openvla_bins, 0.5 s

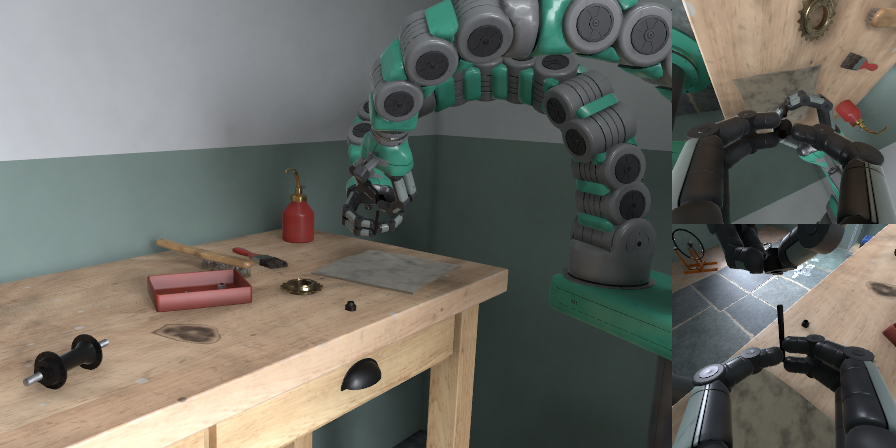R 70 13 1201, 4 72 -69, -100 -1 -7, 0, tips 0 -10 129, 12 7 130, -12 7 130. L 76 -38 1151, -5 69 72, -77 -49 41, 10, tips 0 15 129, 12 -12 131, -12 -12 131. Camera 357, 2 -98 -20

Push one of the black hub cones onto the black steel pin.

128 128 128 128 128 128 0 128 128 128 128 128 128 128 128 128 127 133 135 125 134 122 0 128 128 128 128 128 128 128 128 128
